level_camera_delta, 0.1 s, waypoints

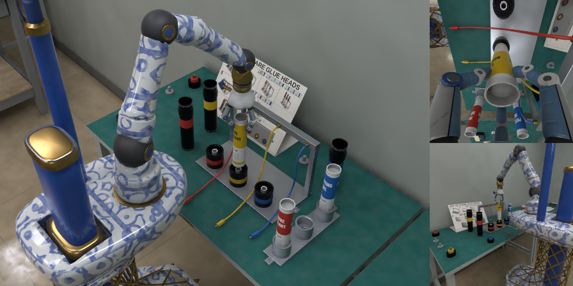R 81 1120 1308, 0 100 0, 97 0 26, 39, tips 0 -26 146, 23 14 146, -25 15 146. Base. Camera 2132, 0 68 73, 100 0 0

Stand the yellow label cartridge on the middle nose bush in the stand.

R499503500500500500485t500530484i463478474m537478475 B500499500
